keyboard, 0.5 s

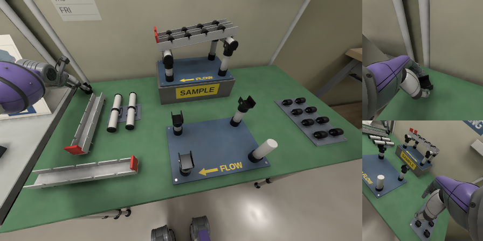R 450 181 174, 0 100 0, -48 0 88, 28, tips 15 17 124, 15 76 126, 6 43 74, -10 40 66. L -492 380 510, 27 88 38, 82 0 -57, 32, tips 15 -22 124, 23 -69 126, 6 -70 125, -10 -40 65. Base. Head -11 52. Camera 1278, 0 79 61, 100 0 0

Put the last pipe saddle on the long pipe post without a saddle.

R> x1 L> d7 r29 s4 e1 x16 thumb 0 -6 -1 index 0 4 -1 middle 0 5 0 ring 0 0 -5
